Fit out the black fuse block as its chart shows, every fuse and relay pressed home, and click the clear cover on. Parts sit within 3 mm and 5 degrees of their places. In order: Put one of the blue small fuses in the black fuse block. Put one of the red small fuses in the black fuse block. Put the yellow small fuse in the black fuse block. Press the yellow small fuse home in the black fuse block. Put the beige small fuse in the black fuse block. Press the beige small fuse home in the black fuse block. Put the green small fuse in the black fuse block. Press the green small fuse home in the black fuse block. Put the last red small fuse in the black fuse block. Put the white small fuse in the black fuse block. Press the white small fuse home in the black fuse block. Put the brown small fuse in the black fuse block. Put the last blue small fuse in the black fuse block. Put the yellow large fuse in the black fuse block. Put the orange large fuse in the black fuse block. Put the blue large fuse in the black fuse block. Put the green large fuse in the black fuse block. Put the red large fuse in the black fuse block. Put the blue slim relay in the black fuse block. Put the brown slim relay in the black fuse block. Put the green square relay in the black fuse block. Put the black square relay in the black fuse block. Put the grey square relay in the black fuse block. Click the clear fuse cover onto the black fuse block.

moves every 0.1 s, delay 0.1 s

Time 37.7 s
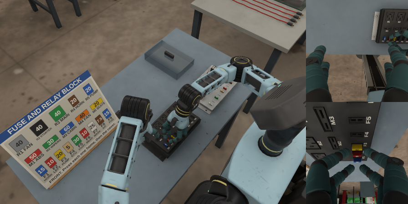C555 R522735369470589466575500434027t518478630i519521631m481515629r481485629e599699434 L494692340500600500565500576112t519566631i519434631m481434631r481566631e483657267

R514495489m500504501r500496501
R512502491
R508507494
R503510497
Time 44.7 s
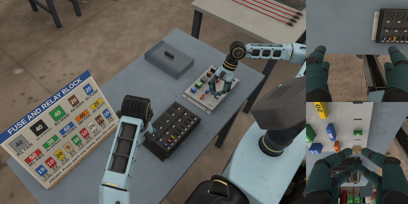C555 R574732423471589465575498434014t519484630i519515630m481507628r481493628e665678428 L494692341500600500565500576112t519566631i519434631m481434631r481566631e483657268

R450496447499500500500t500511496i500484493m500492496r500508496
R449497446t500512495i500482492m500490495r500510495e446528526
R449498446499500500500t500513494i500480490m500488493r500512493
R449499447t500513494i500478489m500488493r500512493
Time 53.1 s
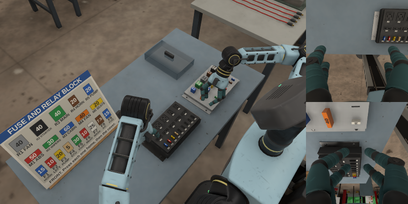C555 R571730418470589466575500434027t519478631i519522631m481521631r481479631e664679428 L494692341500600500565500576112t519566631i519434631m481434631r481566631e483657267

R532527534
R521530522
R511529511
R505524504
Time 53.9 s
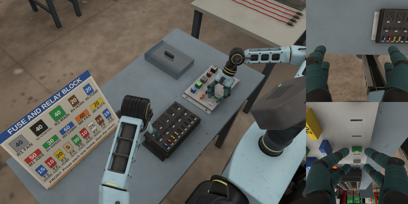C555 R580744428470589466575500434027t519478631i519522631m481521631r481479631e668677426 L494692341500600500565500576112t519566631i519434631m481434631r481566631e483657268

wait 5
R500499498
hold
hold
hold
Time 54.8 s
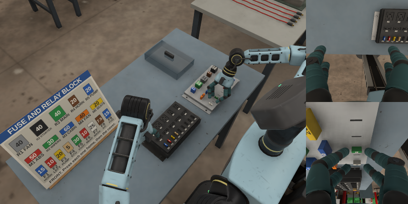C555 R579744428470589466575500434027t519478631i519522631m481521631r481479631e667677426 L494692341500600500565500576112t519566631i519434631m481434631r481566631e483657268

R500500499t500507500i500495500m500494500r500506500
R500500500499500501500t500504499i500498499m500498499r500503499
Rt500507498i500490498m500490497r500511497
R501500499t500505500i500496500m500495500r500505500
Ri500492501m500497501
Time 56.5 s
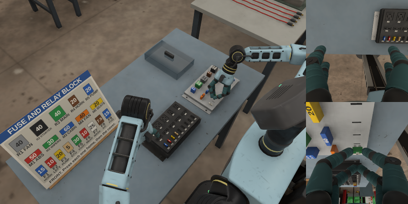C555 R575736424470589465575499434014t519486631i519516631m481507628r481494629e665678428 L494692341500600500565500576112t519566631i519434631m481434631r481566631e483657268

R455487455e460525525
R453492453499500500500t500509496i500486494m500494497r500506497e452526525
R453495452t500511495i500483493m500492496r500508496
R453498451499500500500t500512495i500481492m500490495r500510495
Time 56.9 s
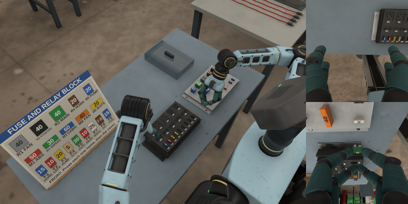C555 R563732411471589465575498434014t519486631i519516631m481507628r481494628e655685434 L494692341500600500565500576112t519566631i519434631m481434631r481566631e483657268

R452499451499500499500t500513495i500478491m500488494r500512494
R452499451t500515494i500476489m500486493r500514492
R453499452t500515493i500475488m500485492r500515492
R458500457
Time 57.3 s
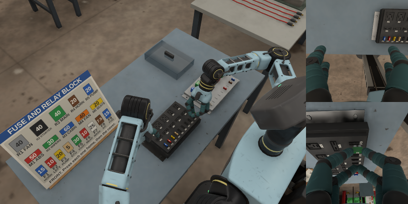C555 R547732395473589464575496434013t519487631i519516631m481506628r481495628e634693439 L494692341500600500565500576112t519566631i519434631m481434631r481566631e483657268

R464500463
R473500471
R480501478499500500500
R488503486
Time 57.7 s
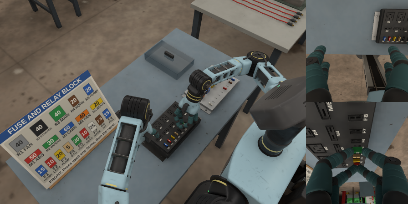C555 R534732382473589464575496434013t519487630i519516631m481506628r481495628e615698438 L493692340500600500565500576112t519566631i519434631m481434631r481566631e483657267

R493504492t500513495i500479491m500489494r500511494
R497503496t500508497i500486495m500496498r500505498
Rt500506498i500488496m500498499r500502499
hold
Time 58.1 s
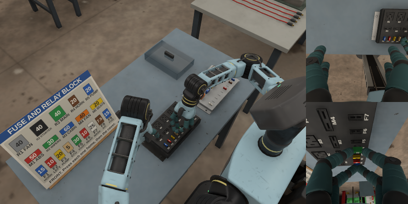C555 R530733378473589463575495434013t519487631i519516631m481506628r481495628e610699437 L494692340500600500565500576112t519566631i519434631m481434631r481566631e483657267

hold
R501500500
hold
hold
R502500501
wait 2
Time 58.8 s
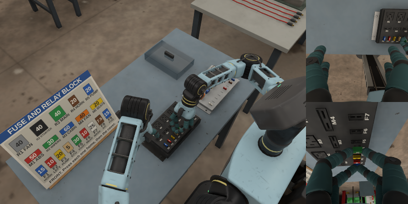C555 R530733379473589463575495434014t519486631i519517631m481507628r481494628e610699437 L494692340500600500565500576112t519566631i519434631m481434631r481566631e483657267

hold
hold
R500502500t499510496i500482493m500492496r500508496
R500505500t499511495i500480491m500490495r500510495
R500506500t500512495
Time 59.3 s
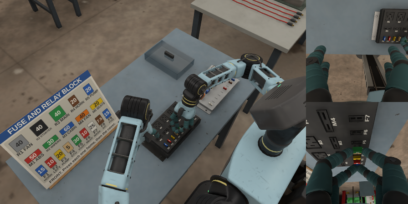C555 R530733379473589463575495434014t519486631i519516631m481506628r481494628e610699437 L494692340500600500565500576112t519566631i519434631m481434631r481566631e483657267

R500506500r500510495
R501505500
R501504500
R501504500
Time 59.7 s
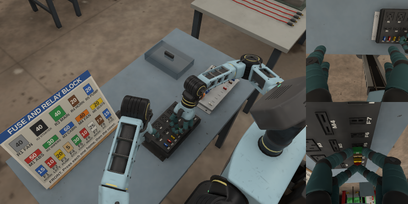C555 R530735379473589463575495434013t519486631i519516631m481506628r481495628e610700437 L494692340500600500565500576112t519566631i519434631m481434631r481566631e483657267

R501504500t500514494i500477489m500487493r500513493
R501505499t500517493i500473487m500483491r500517491
R501506500t500519491i500470484m500480488r500520488
R501507500t500521490i500467481m500477486r500523485
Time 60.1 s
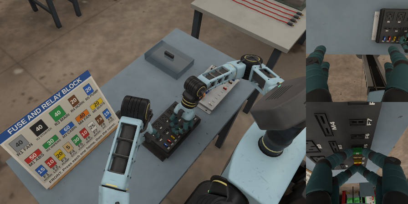C555 R530736379473589463575495434013t519487630i519516631m481506628r481495628e610700437 L494692340500600500565500576112t519566631i519434631m481434631r481566631e483657267

R501508500t500524488i500464478m500474483r500525482
R501507499t500524487i500462475m500473481r500527480
R501507499i500462476r500527481
Ri500463476
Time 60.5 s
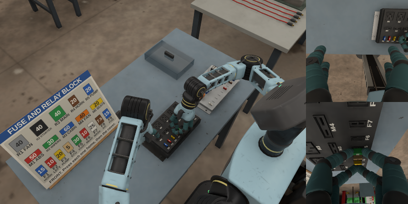C555 R530737379473589463575496434012t518488630i519516631m481505628r481495628e610701437 L494692340500600500565500576112t519566631i519434631m481434631r481566631e483657268

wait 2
R501507500
R501508500
R501509500
hold
R501510499
hold
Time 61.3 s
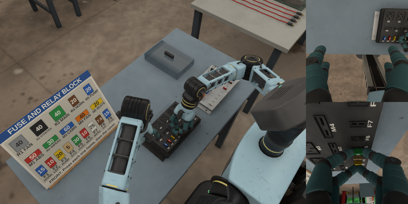C555 R530737379473589464575496434012t518488629i519516630m481505628r481495628e610701437 L494692340500600500565500576112t519566631i519434631m481434631r481566631e483657268

hold
R501504499501500502500t501518492i500470485m500479487r500521487
R501499499503500503500t500506497i500489496m500493496r500508496e503497502
R501498499t500499500i500501500m500501500r500499500
R501497499501500503500t500497500i500503500m500503500r500497500
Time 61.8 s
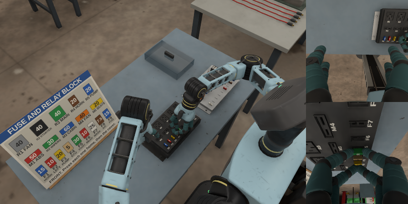C555 R530737379472589465575498434013t518487629i519517631m481506628r481495628e610700437 L494692340500600500565500576112t519566631i519434631m481434631r481566631e483657268

R501494499t500495500i500504500m500504500r500495500
R502491499500500501500t500493501i500505500m500510502r500489502
R503487498i500505500m500511502r500488502
R505486495i500501500m500510502r500490502
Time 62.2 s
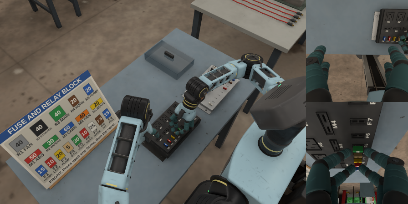C555 R530735379470589466575500434026t518480630i519523631m481514629r481486630e611699437 L494692340500600500565500576112t519566631i519434631m481434631r481566631e483657267

R510489491i500499500r500493501
R514495488m500504501r500496501
R512502490
R508507494
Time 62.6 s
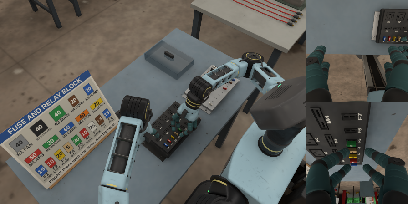C555 R534732376470589466575500434026t518479631i519522631m481520630r481479631e611698438 L494692340500600500565500576112t519566631i519434631m481434631r481566631e483657267

R504510498
R501511499
R501510499t501499501
R501510499
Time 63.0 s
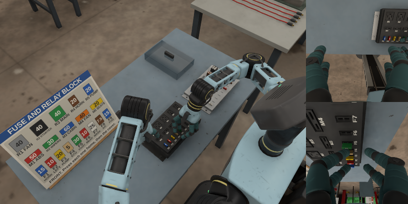C555 R534734375469589467575501434026t517479630i519522631m481521631r481479631e612699438 L494692340500600500565500576112t519566631i519434631m481434631r481566631e483657267

hold
Rt502498502
hold
Rt502497502
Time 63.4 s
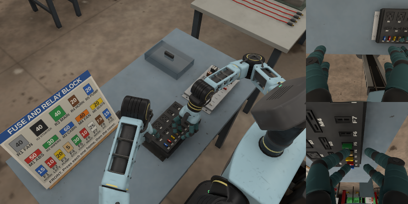C555 R534734375469589467575502434025t518480630i519522631m481521631r481479631e612699437 L494692340500600500565500576112t519566631i519434631m481434631r481566631e483657268

Rt502497502
Rt502496502
R502504500
R502499500t503496502
